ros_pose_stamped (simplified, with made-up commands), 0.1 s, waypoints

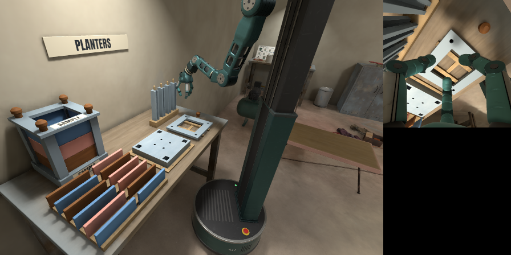R 377 -312 958, 2 -1 -100, -96 27 -2, 46, tips 0 -31 152, 27 16 153, -27 16 153. Base. Camera 301 893 1398, 1 -87 -50, -100 -5 6
pose: {position: {x: 0.3765, y: -0.3120, z: 0.9578}, orientation: {x: -0.605, y: 0.796, z: -0.008, w: 0.005}}
gripper: {position: 0.0457}
thumb: {thumb_x: 0.0000, thumb_y: -0.0310, thumb_z: 0.1524}
index: {index_x: 0.0270, index_y: 0.0156, index_z: 0.1527}
middle: {middle_x: -0.0271, middle_y: 0.0157, middle_z: 0.1526}
base: {forward: 0.0000, left: 0.0000, turn_left: 0.000}

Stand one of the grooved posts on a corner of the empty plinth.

pose: {position: {x: 0.4351, y: -0.2793, z: 1.0078}, orientation: {x: -0.718, y: 0.696, z: -0.009, w: 0.008}}
gripper: {position: 0.0456}
thumb: {thumb_x: 0.0000, thumb_y: -0.0317, thumb_z: 0.1526}
index: {index_x: 0.0271, index_y: 0.0162, index_z: 0.1529}
middle: {middle_x: -0.0271, middle_y: 0.0162, middle_z: 0.1529}
